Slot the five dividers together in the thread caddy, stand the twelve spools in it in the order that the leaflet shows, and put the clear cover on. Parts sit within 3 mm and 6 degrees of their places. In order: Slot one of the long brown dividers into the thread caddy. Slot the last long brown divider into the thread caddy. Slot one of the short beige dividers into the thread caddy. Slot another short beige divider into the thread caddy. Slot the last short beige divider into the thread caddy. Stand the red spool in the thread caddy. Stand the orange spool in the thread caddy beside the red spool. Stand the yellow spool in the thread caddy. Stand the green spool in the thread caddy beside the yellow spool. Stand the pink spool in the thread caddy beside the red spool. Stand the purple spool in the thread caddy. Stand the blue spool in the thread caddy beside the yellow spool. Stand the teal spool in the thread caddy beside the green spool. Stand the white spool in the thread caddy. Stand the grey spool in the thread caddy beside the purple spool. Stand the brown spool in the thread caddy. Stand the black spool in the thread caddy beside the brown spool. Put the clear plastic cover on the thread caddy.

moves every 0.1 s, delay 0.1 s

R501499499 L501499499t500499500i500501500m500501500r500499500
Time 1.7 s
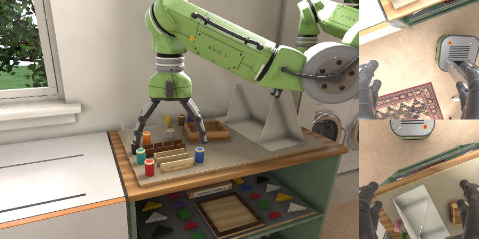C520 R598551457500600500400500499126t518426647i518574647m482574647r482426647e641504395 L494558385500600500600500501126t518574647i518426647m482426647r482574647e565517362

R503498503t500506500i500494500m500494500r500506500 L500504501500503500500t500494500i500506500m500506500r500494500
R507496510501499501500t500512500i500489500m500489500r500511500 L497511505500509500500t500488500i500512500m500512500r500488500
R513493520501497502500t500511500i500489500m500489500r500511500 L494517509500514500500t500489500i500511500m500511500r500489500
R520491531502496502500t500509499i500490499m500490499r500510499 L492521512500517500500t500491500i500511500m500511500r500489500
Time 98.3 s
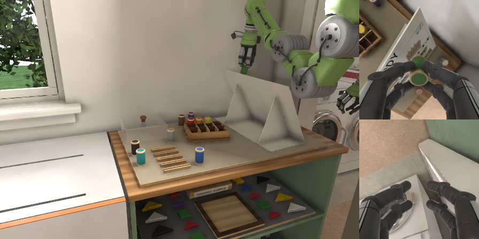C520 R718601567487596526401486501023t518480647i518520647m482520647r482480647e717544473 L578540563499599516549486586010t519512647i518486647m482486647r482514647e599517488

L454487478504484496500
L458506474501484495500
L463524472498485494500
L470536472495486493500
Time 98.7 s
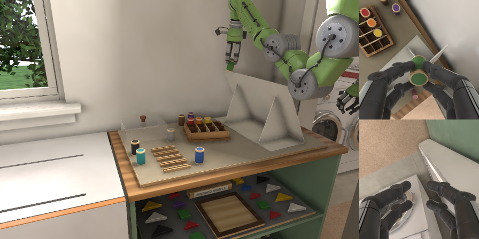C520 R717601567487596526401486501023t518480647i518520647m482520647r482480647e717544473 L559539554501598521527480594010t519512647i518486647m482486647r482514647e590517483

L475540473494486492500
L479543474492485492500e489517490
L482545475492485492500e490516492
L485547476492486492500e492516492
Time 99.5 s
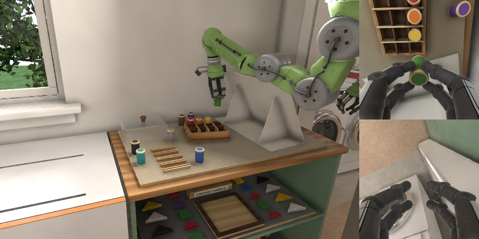C520 R717602567487596526401486501023t518480647i518520647m482520647r482480647e717545473 L544577535517598504486499599010t519512647i518486647m482486647r482514647e581533474

L499524496499498500500
L500511498
L501503498
hold
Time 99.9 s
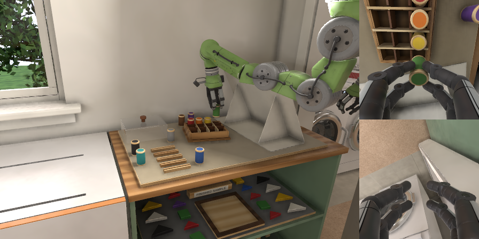C520 R718601567487596526401486501023t518480647i518520647m482520647r482480647e717544473 L543586534518598503484500599010t519512647i518486647m482486647r482514647e580540474

hold
Re500493501 L500505499501500501500
L500513499502500502500
L501519498
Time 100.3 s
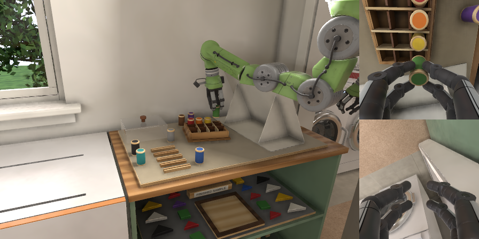C520 R718601567487596526401486501023t518480647i518520647m482520647r482480647e717544473 L543588534517599503484499599010t519512647i518486647m482486647r482514647e580541473

L502522498
L501521499
L501520499
L500515499
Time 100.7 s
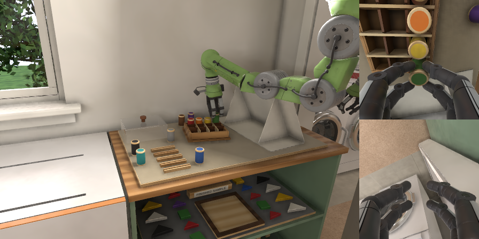C520 R718601567487596526401486501023t518480647i518520647m482520647r482480647e717543473 L543598534516599504484499599010t519512647i518486647m482486647r482514647e581547472

L500510499
L501504499
hold
hold
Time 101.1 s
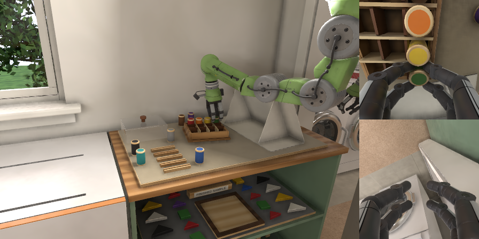C520 R718601567487596526401486501023t518480647i518520647m482520647r482480647e717543473 L543601534516599504484498599009t519512647i518487647m482486647r482514647e582550472

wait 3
Lt499499499i500502499m500502499r500499499
L500498498t499504500i500497500m500498500r500503500
Lt500507499i500494500m500495500r500505500
Lt500507499i500494500m500495500r500505500
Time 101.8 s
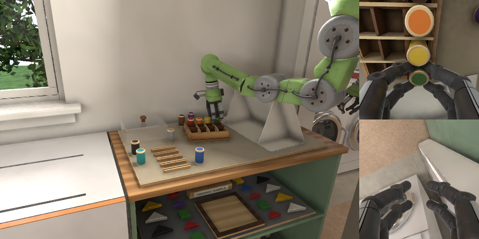C520 R718601567487596526401486501023t518480647i518520647m482520647r482480647e717543473 L543601534516599504484498599013t518515647i518485647m482484647r482516646e582550472

L501497499m500496500r500504500
L501494499t500502500
L501492499
L501487499
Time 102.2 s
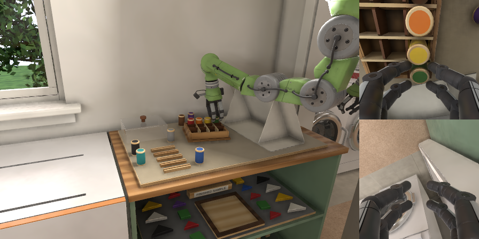C520 R718601567487596526401486501023t518480647i518520647m482520647r482480647e717543473 L543600534516599504484498599024t519520646i518480647m482480647r482520646e582550472

L501482499
L501471500
L502461501
L504451503501501501500
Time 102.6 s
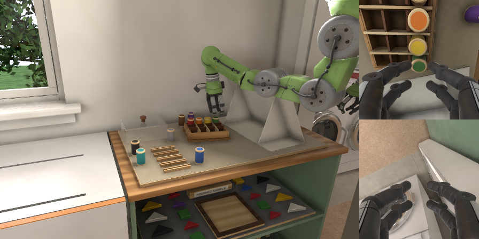C520 R718601567487596526401486501023t518480647i518520647m482520647r482480647e717543473 L543591534516599505484498599024t519521646i518480647m482480647r482520646e581545472

L508447506502501502500
L511445511503502503500
L514447516503502504500
L518450520504502505500
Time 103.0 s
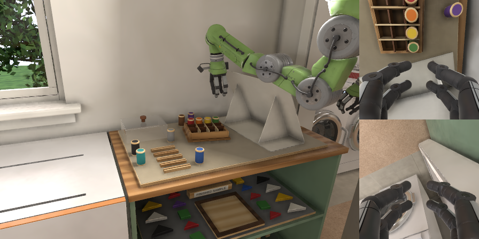C520 R718601567487596526401486501023t518480647i518520647m482520647r482480647e717543473 L546569538512599508486494599024t519521646i518480647m482480647r482520646e582533474

L523453523505503506500
L529457524504503506500
L534462526503503506500
L541472526502504507500
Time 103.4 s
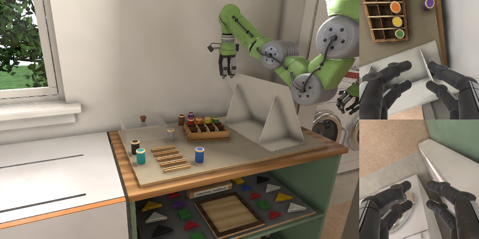C520 R718601567487596526401486501023t518480647i518520647m482520647r482480647e717543473 L556550549504599513490487599024t519521646i518480647m482480647r482520646e587522479

L547483524501504506500
L551498519501503505500
L552511513500503504500
L551522506499503503500
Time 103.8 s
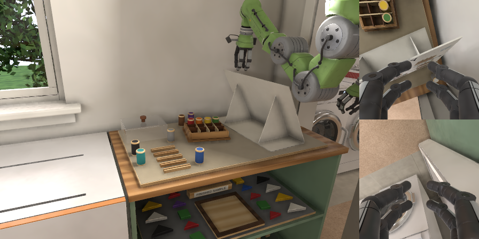C520 R718602567487596526401486501023t518480647i518520647m482520647r482480647e717543473 L576546559496599514497485599024t519521646i518480647m482480647r482520646e597519484

L549528501499503503500
L547531497498503502500
L547531493498503502500
L547530489497503502500
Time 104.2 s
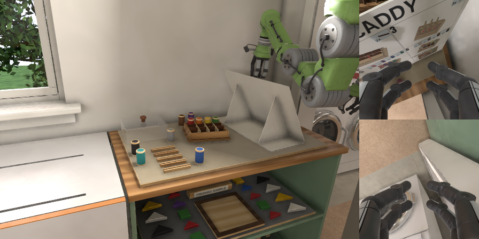C520 R718601567487596526401486501023t518480647i518520647m482520647r482480647e717543473 L596558559492599512502488599024t519521646i518480647m482480647r482520646e607529483

L547529485496503501500
L546527480495503501500
L545527477495503500500
L541530476495503500500
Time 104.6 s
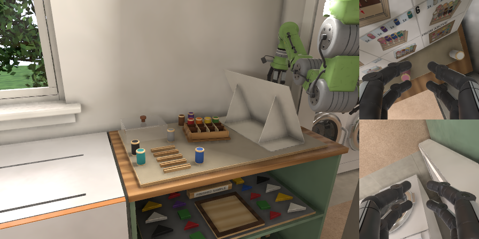C520 R718602567487596526401486501023t518480647i518520647m482520647r482480647e717543473 L616570552490599507506493600024t519521646i518480647m482480647r482520646e616537477

L536535478495503500500
L527542483496502500500
L518544488e505522491
Re500497502 L509536493e502517494
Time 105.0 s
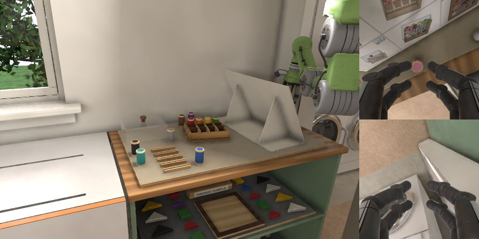C520 R718601567487596526401486501023t518480647i518520647m482520647r482480647e717543473 L630586544489599502510499600024t519521646i518480647m482480647r482520646e621546471

L504524496499500499500
L501512498
L500503499
hold
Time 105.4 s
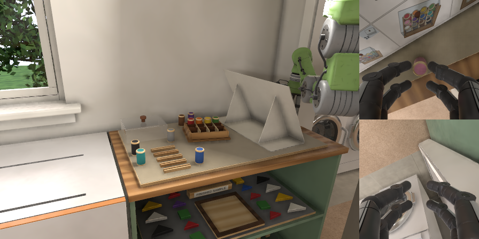C520 R718601567487596526401486501023t518480647i518520647m482520647r482480647e717542473 L631595543490600500510501600024t519521646i518480647m482480647r482520646e622551469

hold
L500505500501501500500t500501500i500498500m500498500r500502500
L500511500
L500514500t500501500
L500515500
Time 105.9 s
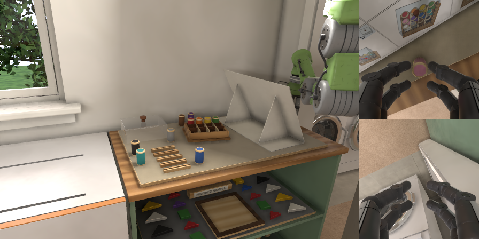C520 R718601567487596526401486501023t518480647i518520647m482520647r482480647e717542473 L631598543490600501510500599026t519521646i518479647m482479647r482522647e621553469

L499514499
L500510499
L500505499
hold
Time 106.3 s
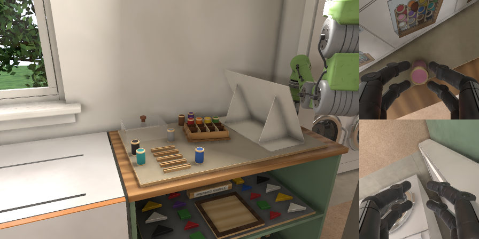C520 R718601567487596526401486501023t518480647i518520647m482520647r482480647e717542473 L631604544490600501510500599027t519522646i518478647m482478647r482522647e621557469

hold
L500500499t500498500i500503500m500503500r500497500
Lt500496500i500505500m500505500r500495500
L500500499t500496500i500505500m500505500
Lt500496500i500505500m500505500r500495500
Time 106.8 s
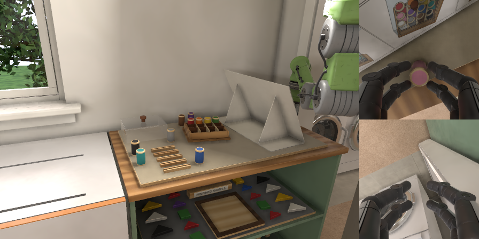C520 R718601567487596526401486501023t518480647i518520647m482520647r482480647e717542473 L631605544490600501510500599023t519520646i518480647m482480647r482520647e621557468

Lt500496500i500505500m500505500r500495500
Lt500496500i500505500m500505500r500495500
Lt500496500i500506500m500505500r500495500
Lt500501500i500501500m500506500r500499500
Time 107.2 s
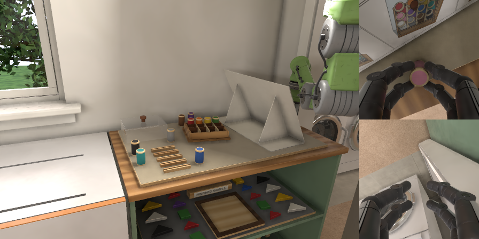C520 R718601567487596526401486501023t518480647i518520647m482520647r482480647e717542473 L631605544490600501510500599014t519515647i518485647m482486647r482515647e621557468

Lt500497499i500506498m500505498r500495498
L500498499
L500491499i500505498m500503498
L499480500i500504498
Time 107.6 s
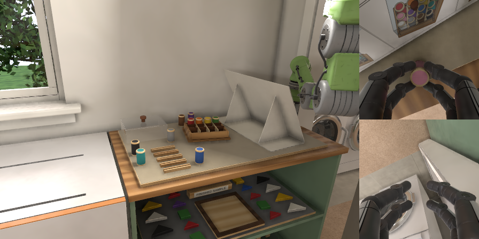C520 R718601567487596526401486501023t518480647i518520647m482520647r482480647e717542473 L631604544490600501510500599011t519514647i518487647m482488647r482514647e621557468

L497465501
L493453503501499500500
L487447506
L481448510502499501500
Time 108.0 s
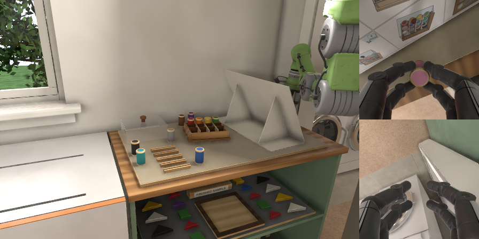C520 R718601567487596526401486501023t518480647i518520647m482520647r482480647e717542473 L629588545490600503510498600011t519514647i518487647m482487647r482514647e621550470

L475451515502499501500
L469455518503498501500
L465459520503498502500
L461463519504498502500
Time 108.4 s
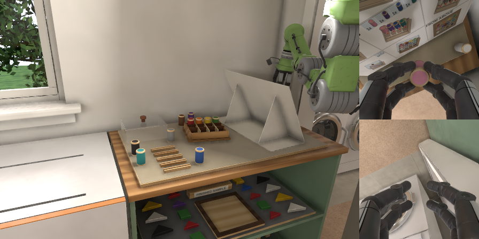C520 R718601567487596526401486501023t518480647i518520647m482520647r482480647e717542473 L618569552489599506508495600011t519514647i518487647m482487647r482514647e618536476

L459464517504498501500
L458465514504498501500
L457464510505498501500
L456464506505497501500
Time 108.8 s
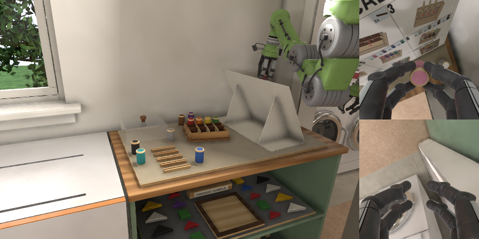C520 R718601567487596526401486501023t518480647i518520647m482520647r482480647e717542473 L600554560488599510505490599011t519514647i518487647m482487647r482514647e612526483

L455464501504497501500
Re500498502 L454466498504498501500e479484506
L452470493504498500500
L450477488503498500500
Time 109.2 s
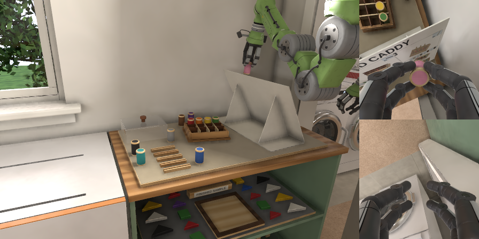C520 R718601567487596526401486501023t518480647i518520647m482520647r482480647e717542473 L580540561487598516502484599011t519514647i518487647m482487647r482514647e604517485

L449488482501497500500
L450500478500497499500
L454513474499497499500
L458523472497497499500
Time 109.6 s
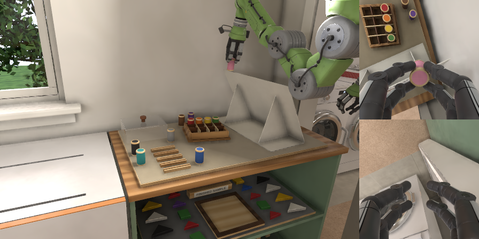C520 R717601567487596526401486501023t518480647i518520647m482520647r482480647e717542473 L558537554488598516497483599011t519514647i518487647m482487647r482514647e594514483

L462529471496497499500
L464532471496496499500
L465534470496497499500
L466534470496497499500
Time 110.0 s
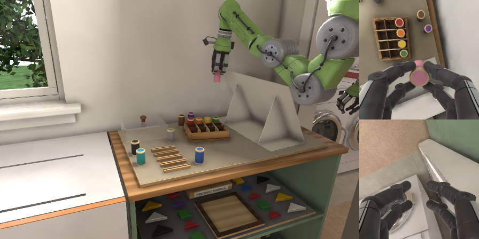C520 R718601567487596526401486501023t518480647i518520647m482520647r482480647e717542473 L542550542490599511492489599011t519514647i518487647m482487647r482514647e587521478

L466534470496497500500
L467535470496497500500
L469537470496497500500
L470538471496497500500
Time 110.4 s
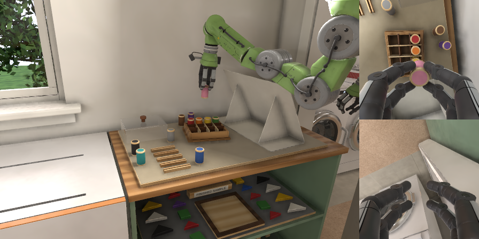C520 R718601567487596526401486501023t518480647i518520647m482520647r482480647e717542473 L527565530490599504488494599011t519514647i518487647m482487647r482514647e581529473

Re500498502 L473539474496497501500e491518492
L479538478497497501500
L487532486
L494523493
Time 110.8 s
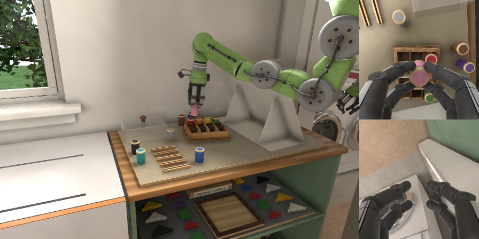C520 R717601567487596526401486501023t518480647i518520647m482520647r482480647e717542473 L516582520491600499484500599011t519514647i518487647m482487647r482514647e577537469

L499511497
L501503498
hold
L501499499499500500500
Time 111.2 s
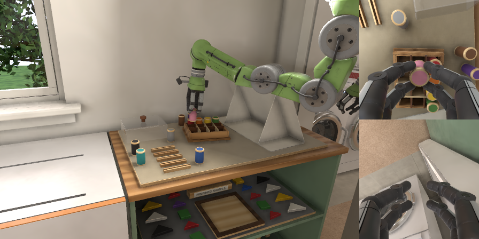C520 R718601567487596526401486501023t518480647i518520647m482520647r482480647e717542473 L515587519490599499484499599011t519514647i518487647m482487647r482514647e577541468

hold
L500498499500500500500
L500499498
L501505497502500500500
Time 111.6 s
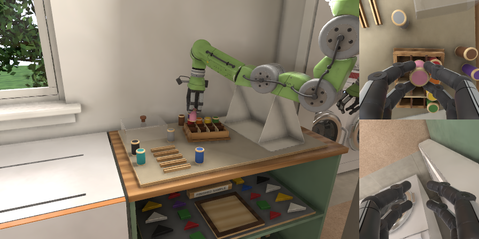C520 R717601567487596526401486501023t518480647i518520647m482520647r482480647e717542473 L515586519490600498484500599011t519514647i518487647m482487647r482514647e576541468

L501512497503500501500
L501519497
L501521498501500500500
L501522499
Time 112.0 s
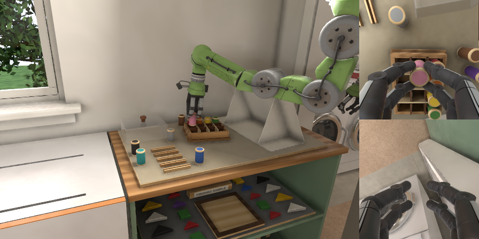C520 R718601567487596526401486501023t518480647i518520647m482520647r482480647e717542473 L515593519490599501484498599011t519514647i518487647m482487647r482514647e577545467

L500520499
L501515499
L501510498
L501505498
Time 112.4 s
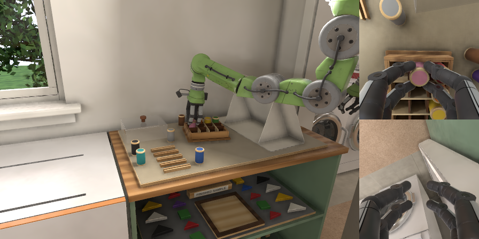C520 R717601567487596526401486501023t518480647i518520647m482520647r482480647e717542473 L515601519490600501484498599011t519514647i518487647m482487647r482514647e578549466

hold
hold
Lt500498499i500502499m500503499r500497499
L501498499t500499500i500501500m500501500r500499500
Lt500501500i500499500m500499500r500501500
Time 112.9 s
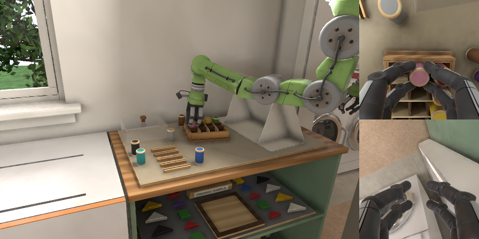C520 R718601567487596526401486501023t518480647i518520647m482520647r482480647e717542473 L515602518490599501484497599012t519514646i518486647m482487647r482514647e578550466

L501498499t500502500i500499500m500499500r500501500
L500497499t500502500i500498500m500498500r500502500
Lt500503500i500498500m500497500r500503500
L501495499t500505500i500494500m500493500r500505500
